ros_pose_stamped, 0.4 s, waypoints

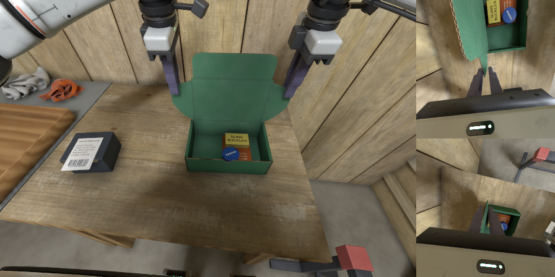R 575 -194 206, 12 -1 -99, -99 -3 -12, 18. L 569 126 207, 12 0 -99, -99 -2 -12, 18. Base. Camera 148 5 481, 65 4 -76, 6 -100 0
right_pose: {position: {x: 0.5746, y: -0.1935, z: 0.2062}, orientation: {x: -0.716, y: 0.696, z: -0.046, w: 0.041}}
right_gripper: {position: 0.0179}
left_pose: {position: {x: 0.5688, y: 0.1262, z: 0.2068}, orientation: {x: -0.714, y: 0.698, z: -0.043, w: 0.041}}
left_gripper: {position: 0.0178}
base: {forward: 0.0000, left: 0.0000, turn_left: 0.000}

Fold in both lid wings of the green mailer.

right_pose: {position: {x: 0.5581, y: -0.1927, z: 0.1952}, orientation: {x: -0.630, y: 0.775, z: -0.037, w: 0.047}}
right_gripper: {position: 0.0119}
left_pose: {position: {x: 0.5531, y: 0.1243, z: 0.1956}, orientation: {x: -0.790, y: 0.611, z: -0.048, w: 0.037}}
left_gripper: {position: 0.0133}
